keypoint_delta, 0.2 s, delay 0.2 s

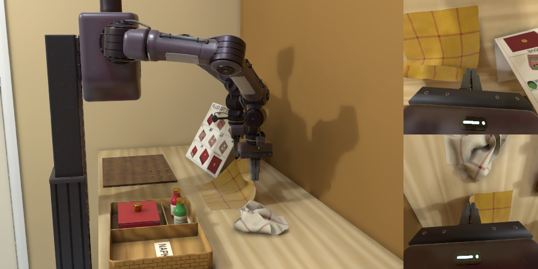R 176 464 1537, 0 100 0, -98 0 -18, 2. L 131 444 1788, 0 100 0, -2 0 100, 2. Base. Camera 573, 0 20 98, 100 1 0

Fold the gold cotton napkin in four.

R505509501505500502496500500 L505508501501501504502501495 B500500500
